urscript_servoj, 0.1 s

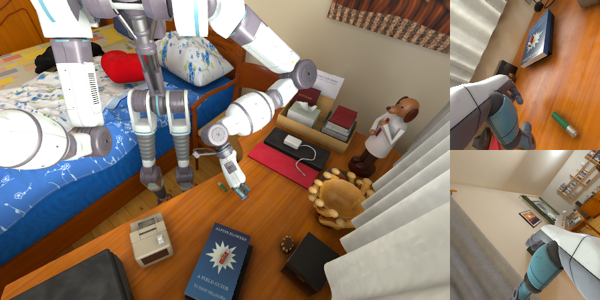R joints 33 -2 2 120 10 -44 66, 763 -148 583, 75 66 -2, 63 -71 31, 119, tips 21 -14 152, 30 130 154, 6 130 155. L joints -1 58 -39 132 -11 -94 69, 340 370 46, -13 41 -90, -94 -34 -2, 29, tips 24 -24 134, 24 -93 136, 9 -54 93. Torso joints 560. Camera 850 250 833, -67 6 -74, 3 100 5
servoj([0.5691, -0.0400, 0.0376, 2.0927, 0.1798, -0.7739, 1.1450]) # right
rq_move(0) # right
set_thumb([0.021, -0.014, 0.152]) # right
set_index([0.030, 0.130, 0.154]) # right
set_middle([0.006, 0.130, 0.155]) # right
servoj([-0.0220, 1.0042, -0.6799, 2.2990, -0.1840, -1.6406, 1.1963]) # left
rq_move(192) # left
set_thumb([0.024, -0.024, 0.134]) # left
set_index([0.024, -0.093, 0.136]) # left
set_middle([0.009, -0.054, 0.093]) # left
set_torso([0.560])

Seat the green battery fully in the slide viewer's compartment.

rq_move(191) # left
set_index([0.024, -0.093, 0.135]) # left
